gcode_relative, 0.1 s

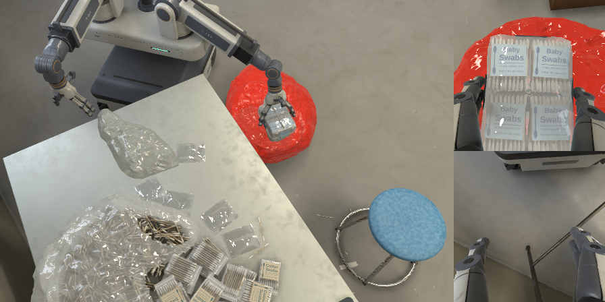R 481 -131 384, 0 0 -100, 0 100 0, 126, tips 0 -75 146, 12 74 147, -12 74 147. L 190 654 207, 30 22 -93, 60 -80 0, 126, tips 0 79 143, 12 -78 145, -12 -80 143. Camera 1152 691 1597, -47 -13 -88, -27 96 0

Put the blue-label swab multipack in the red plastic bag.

T2 G91 G1 X0.0 Y0.0 Z0.0 A0.0 B0.0 C0.0 S121.8
